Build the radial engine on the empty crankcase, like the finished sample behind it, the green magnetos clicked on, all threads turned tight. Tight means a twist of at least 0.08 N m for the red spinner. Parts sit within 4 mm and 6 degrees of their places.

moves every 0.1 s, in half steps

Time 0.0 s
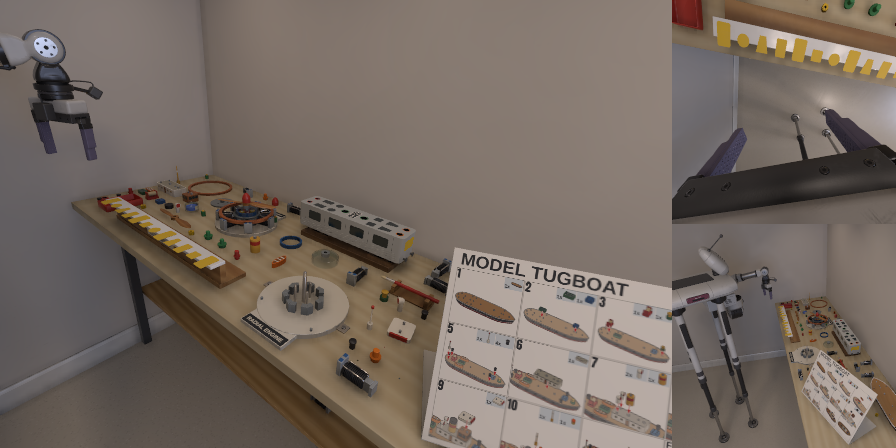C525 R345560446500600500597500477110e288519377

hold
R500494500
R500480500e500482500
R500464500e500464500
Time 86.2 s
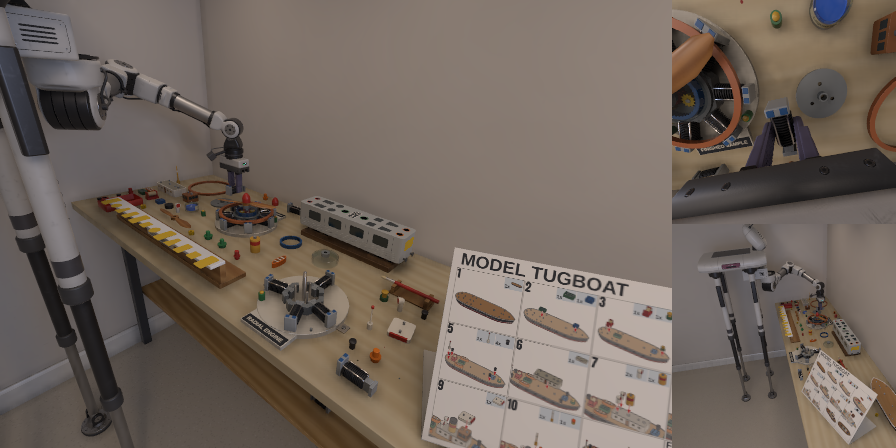C525 R414611545500600501417499556027e331518532

hold
hold
hold
R502486500500502500500
R507468497500504500500
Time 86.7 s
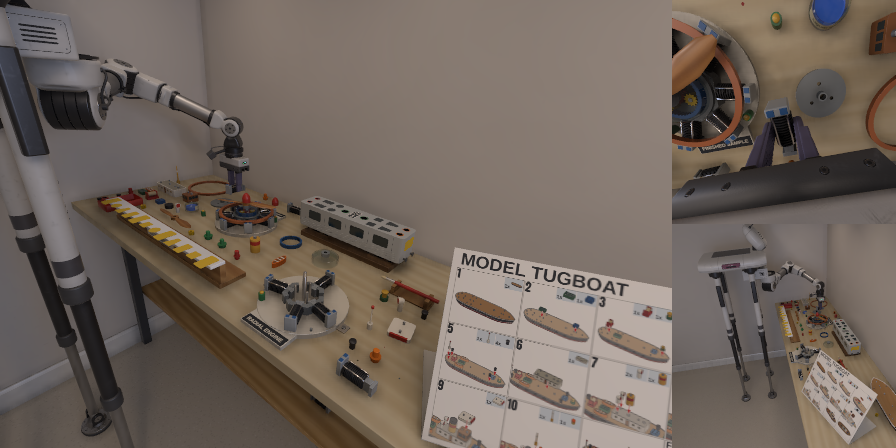C525 R414610545500600500417499556027e331517532

R518446491500510500500
R535436481500518500500
R566442467500530500500
R590458451500544500500
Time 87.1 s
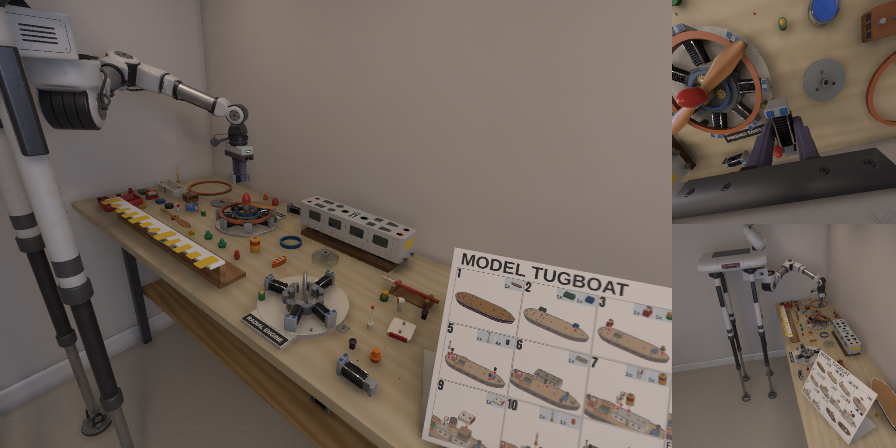C525 R420599543500600501423499564027e336511532

R601478436500550500500
R602492428500552500500
R599498424500554500500
R595500419500554498500
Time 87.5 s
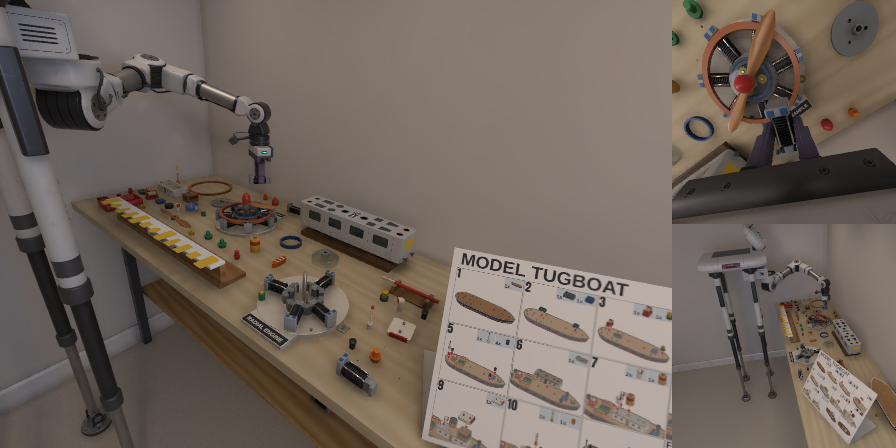C525 R441594529499600501452499588027e357512534

R590500414498554498500
R583500409498554500500
R577500404500552500500
R574500400500552498500
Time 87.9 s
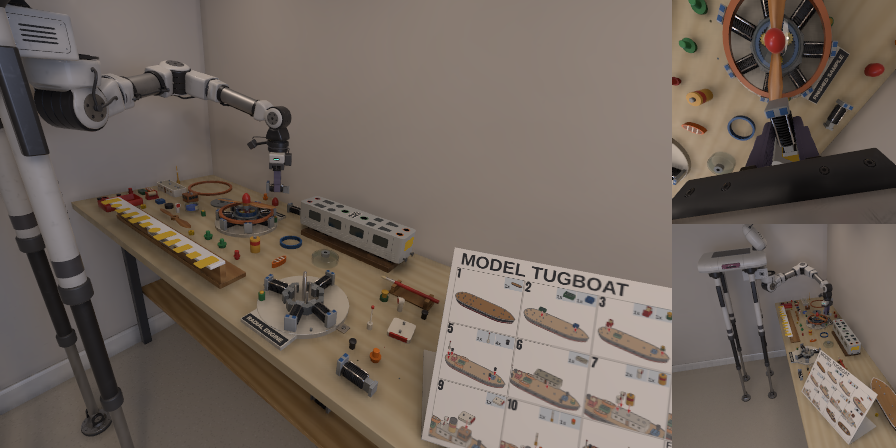C525 R462594508500600500495500600027e377515531

R568500395500554498500
R563500394500554500500
R557498391500552500500
R553498389498552500500
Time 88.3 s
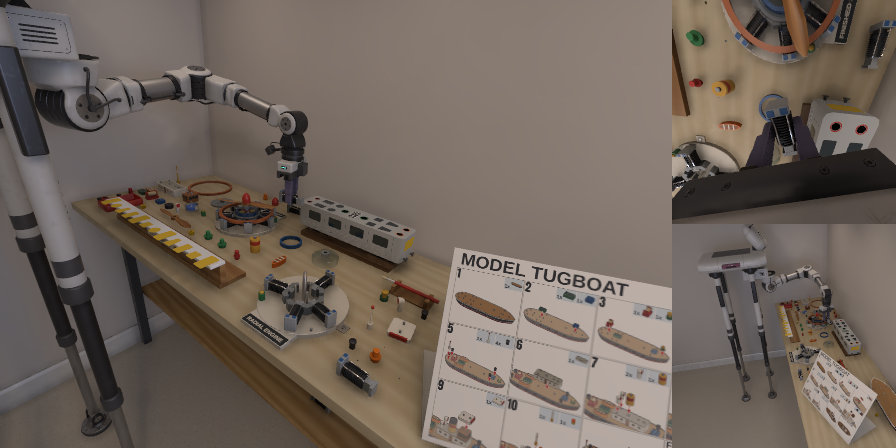C525 R475595488500600501530500596027e396517524

R546500384498554500500
R540500383500554500500
R532500381500552498500
R526498381498552498500
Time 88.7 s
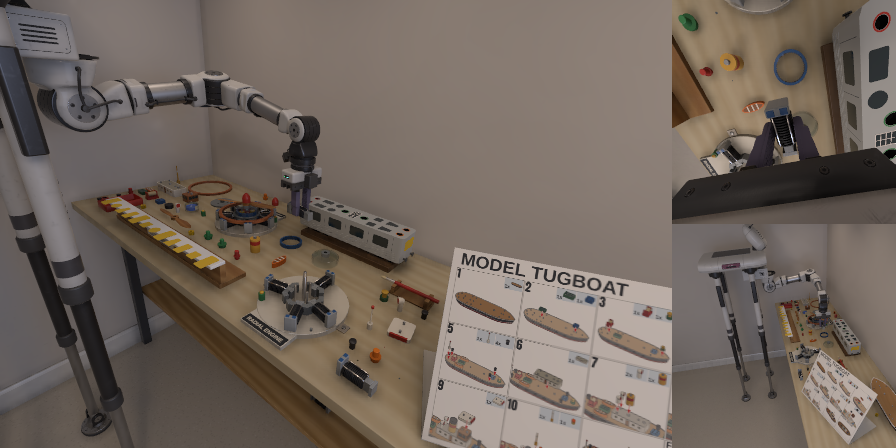C525 R485595460500600500568500574027e413519513

R521500378498554500500
R517504377500554500500
R510520382500550500500
R502540391500546500500
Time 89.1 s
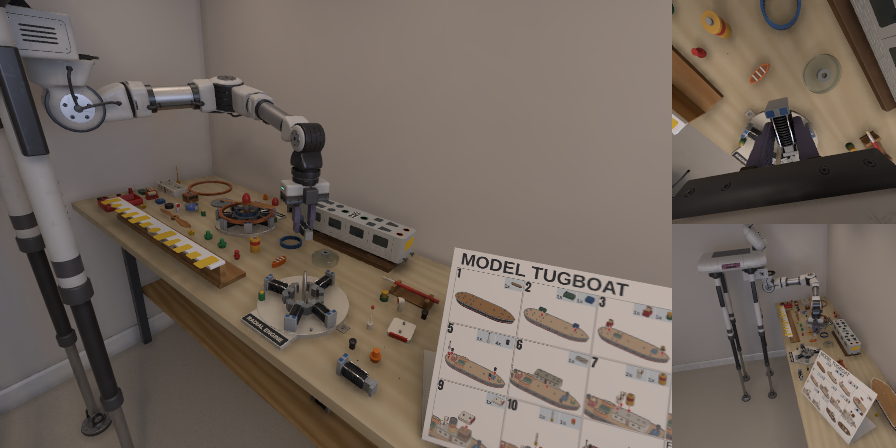C525 R489596434500600500591500542027e427522498

R500562419498534500500
R499574451498522498500
R499568480
R499554494500502500500
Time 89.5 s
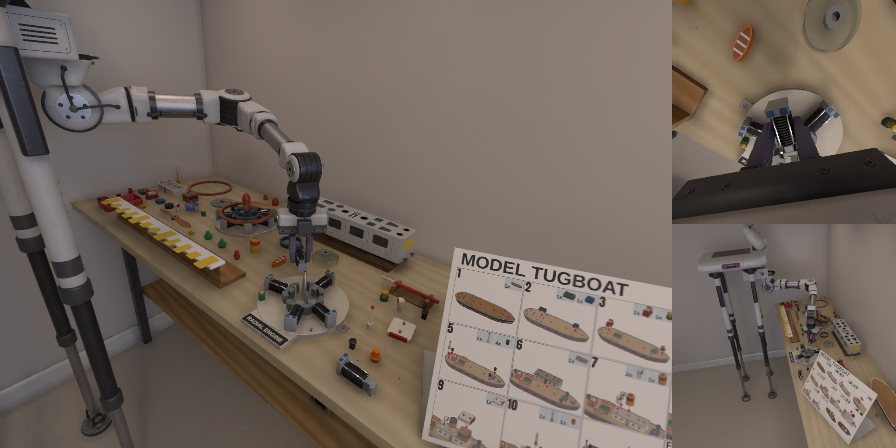C525 R489610422500600500597500525027e432529490

R500536500
R502520500
R500508500
R500504500
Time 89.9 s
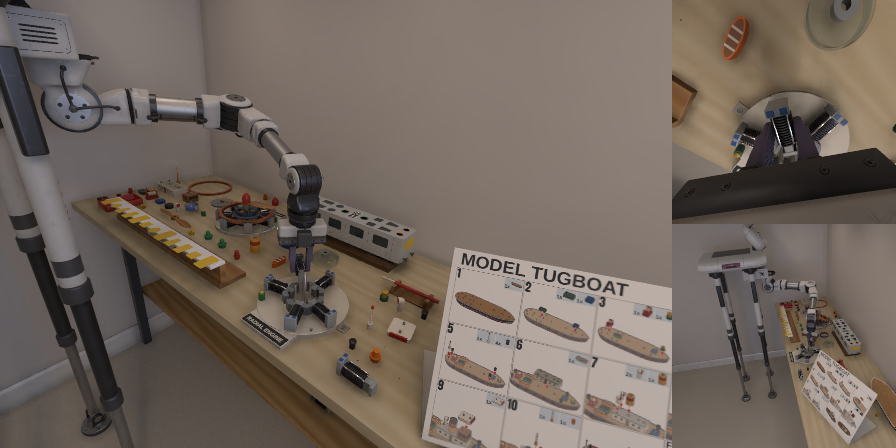C525 R489615422500600500597500525027e433532489

hold
hold
hold
R500500498
R501502494500502500500
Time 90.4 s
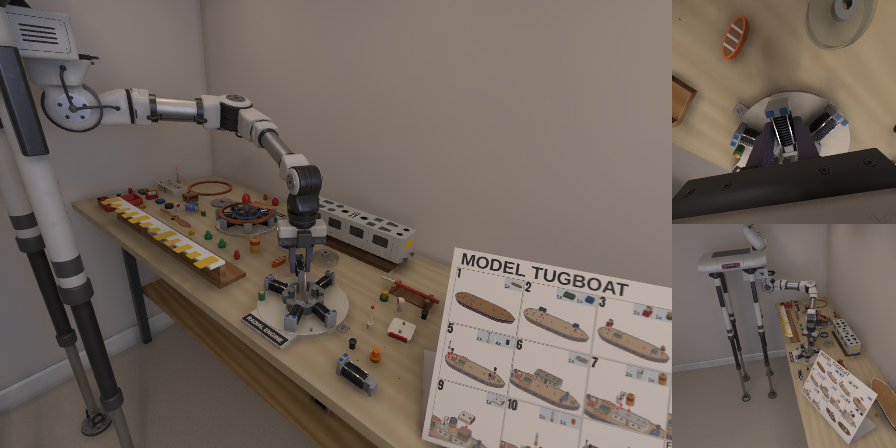C525 R489616422500600500597500525027e433533489

R501506492
R501508496
R502510498
R502512500
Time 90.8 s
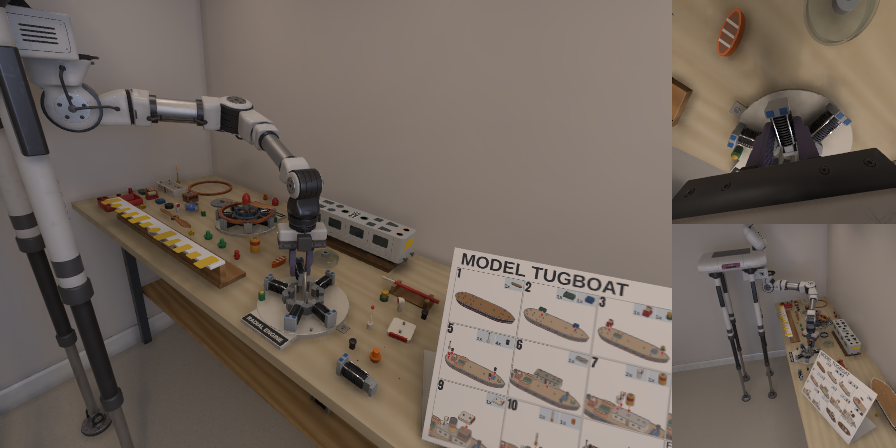C525 R489617421500600500597500524027e433534488

R500512500
R500510500
R500510500
R500512500
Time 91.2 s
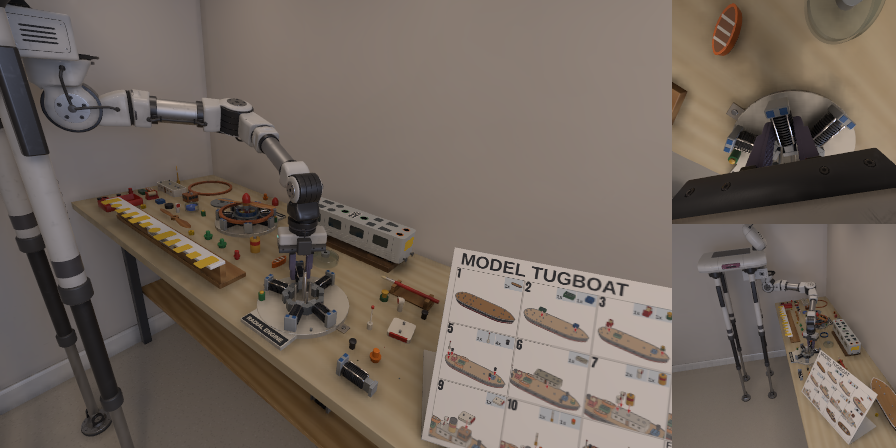C525 R489620421500600500597500524027e434535487

R500512500
R500512500
R500512500
R500512500
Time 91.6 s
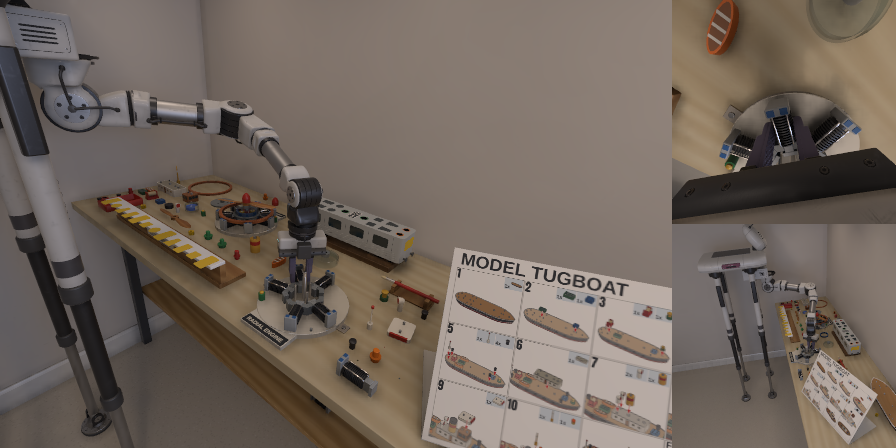C525 R489623421500600500597500524027e434536487

R500510500
hold
hold
R500504500500500500510
R500504500500500500509
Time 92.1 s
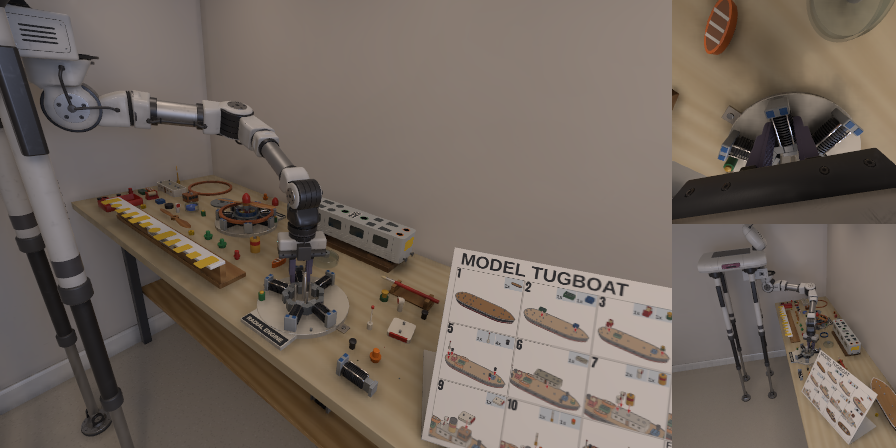C525 R489623421500600500597500524027e434537487

hold
R500502500
R500494500
R500480500
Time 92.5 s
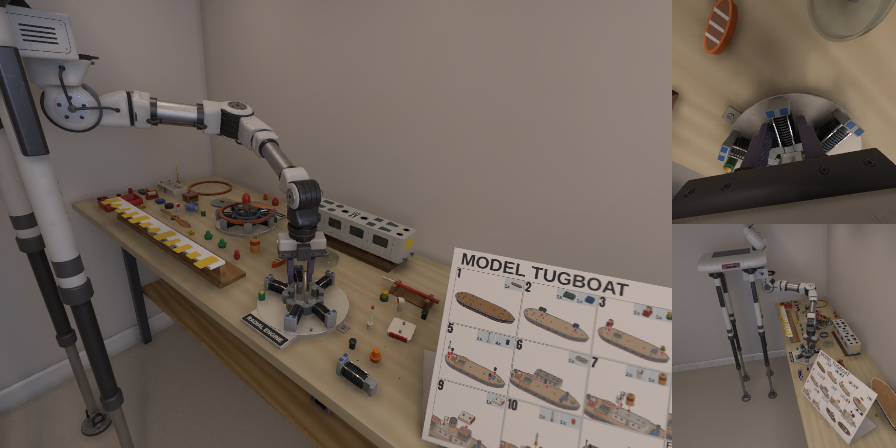C525 R489624421500600500597500524036e434537487

R500462502
R500436502
R495422509500498500540
R480420535500492500500e473460546
